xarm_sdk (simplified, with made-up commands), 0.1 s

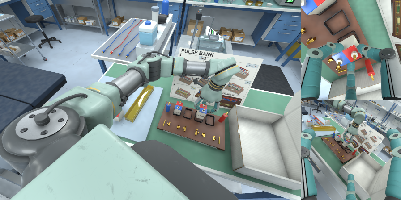R 279 -278 331, 52 84 -12, 84 -53 -11, 142, tips 0 -82 147, 71 41 147, -71 41 147. L 546 68 105, 0 1 -100, 95 32 0, 35, tips 0 23 146, 22 -13 146, -24 -14 146. Base. Head 39 51. Camera 85 44 631, 49 39 -78, 62 -78 0
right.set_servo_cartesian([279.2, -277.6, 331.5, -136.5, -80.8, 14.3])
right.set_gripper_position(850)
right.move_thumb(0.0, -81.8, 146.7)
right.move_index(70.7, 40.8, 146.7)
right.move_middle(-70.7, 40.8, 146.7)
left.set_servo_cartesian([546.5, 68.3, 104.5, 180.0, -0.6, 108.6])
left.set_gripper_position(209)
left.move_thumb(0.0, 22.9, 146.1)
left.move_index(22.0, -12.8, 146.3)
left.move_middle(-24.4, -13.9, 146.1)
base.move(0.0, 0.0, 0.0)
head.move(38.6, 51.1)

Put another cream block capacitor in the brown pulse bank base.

right.set_servo_cartesian([279.0, -276.9, 331.8, -137.1, -80.9, 14.9])
left.set_servo_cartesian([547.2, 67.2, 95.7, 179.8, -0.2, 108.1])
left.set_gripper_position(122)
left.move_thumb(0.0, 10.7, 141.1)
left.move_index(3.1, -4.6, 137.3)
left.move_middle(-5.4, -4.6, 138.1)
base.move(0.0, 0.1, 0.0)
